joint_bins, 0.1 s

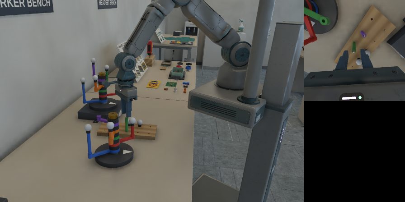R joints -47 46 15 100 -18 37 -1, 334 449 111, -1 0 -100, 96 -28 -1, 31. Torso joints 604. Base. Camera -360 1142 563, 58 -72 -37, -77 -63 3

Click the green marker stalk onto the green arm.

128 129 128 128 128 127 128 73 128 128 128 128
